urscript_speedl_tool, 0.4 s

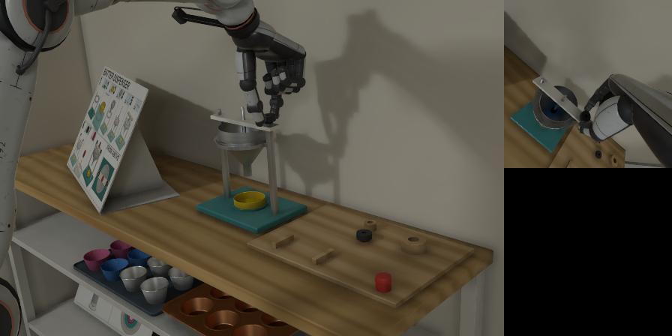R 7 305 1205, 1 100 1, 60 -1 80, 15, tips 21 41 177, 22 91 178, 9 63 99, -14 59 89, -30 57 80. Camera 539, -2 33 94, 100 8 0

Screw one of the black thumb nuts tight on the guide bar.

speedl(in_tool([0.000, 0.000, 0.000, 0.00, 0.00, 0.00]), a=5)
rq_move(239)
set_thumb([-0.049, 0.020, 0.000])
set_index([0.047, -0.019, 0.000])
set_middle([0.000, 0.000, 0.000])
set_ring([0.000, 0.000, 0.000])
set_little([0.000, 0.000, 0.000])
